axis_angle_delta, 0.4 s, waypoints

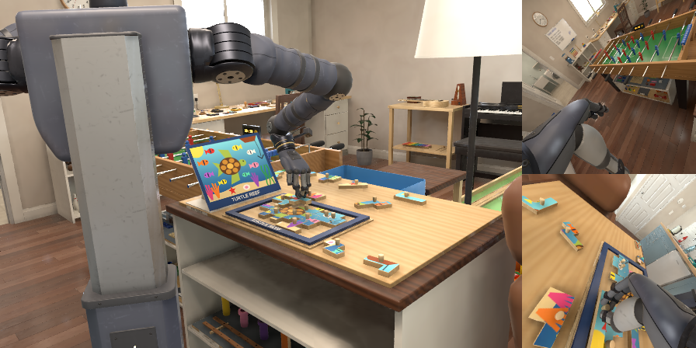R 391 -445 55, 2 4 -100, -94 -33 -3, 5, tips 15 36 125, 24 56 126, 6 56 125, -10 40 63, -22 39 58. L 540 219 387, 0 0 -100, -100 0 0, 96, tips 15 12 123, 21 -106 124, 4 -106 125, -13 -107 122, -28 -104 102. Base. Camera -908 -139 473, 96 -14 -25, -16 -99 -5

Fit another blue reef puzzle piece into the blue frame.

right position: 0.2 0.0 -0.9; rotation: -0.01 -0.06 1.00 0.5; gripper: 0.2; thumb: 0.1 0.3 -0.1; index: -0.1 -0.2 0.0; middle: 0.0 0.0 0.0; ring: 0.0 0.0 0.0; little: 0.0 0.0 0.0
left position: 0.0 0.0 0.0
